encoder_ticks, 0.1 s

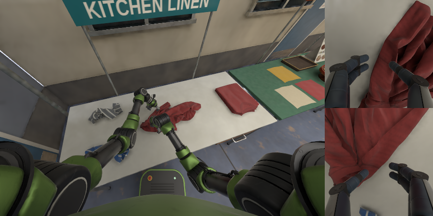R joints -33 4 100 9 -65 166, 468 50 838, 0 0 -100, -69 -72 0, 46, tips 0 -32 146, 12 31 146, -12 31 146. L joints -6 30 61 41 -93 75, 655 79 836, 15 -6 -99, -34 -94 0, 45, tips 0 32 145, 12 -31 146, -12 -30 147. Torso joints 648. Base. Head 0 55. Camera 106 0 1643, 57 0 -82, 0 -100 0
1670,2088,3187,2153,1311,3935,46,0,-32,146,12,31,146,-12,31,146,1975,2393,2746,2515,993,2897,45,0,32,145,12,-31,146,-12,-30,147,648,0,0,2048,2048,2674

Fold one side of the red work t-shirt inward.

1665,2076,3141,2154,1370,3930,46,0,-32,146,12,31,146,-12,31,146,1973,2413,2654,2514,1050,2851,45,0,32,145,12,-31,147,-12,-31,147,648,0,0,2048,2048,2672
